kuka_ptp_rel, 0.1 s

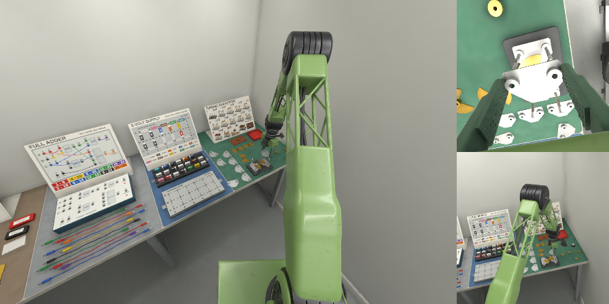R joints 6 51 105 1 24 55, 848 -85 128, 0 1 -100, -89 -46 0, 68. Torso joints 816. Base. Head -1 44. Camera 22 192 920, 72 -1 -69, -2 -100 0

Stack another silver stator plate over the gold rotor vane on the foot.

PTP_REL {A1 0.05, A2 0.05, A3 -0.01, A4 0.00, A5 -0.06, A6 -0.05}
GRIP(58.4)
